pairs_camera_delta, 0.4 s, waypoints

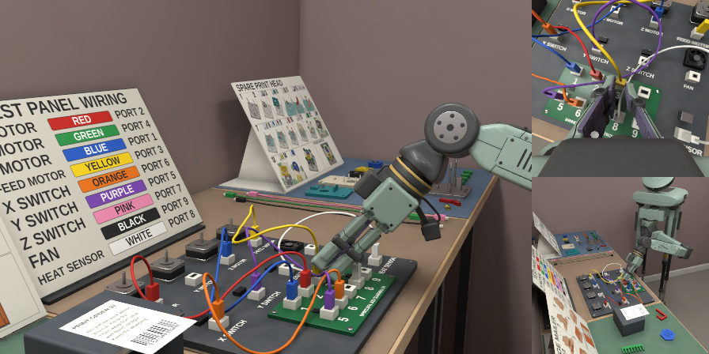R 94 119 836, -63 73 25, 15 -20 97, 15. Base. Camera 1199, 0 -98 -22

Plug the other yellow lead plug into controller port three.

position x=-1 y=+1 z=+1 rotation rx=+0.0 ry=+0.1 rz=-0.3 grip=+15 | base forward=+0 left=+0 turn_left=+0.0
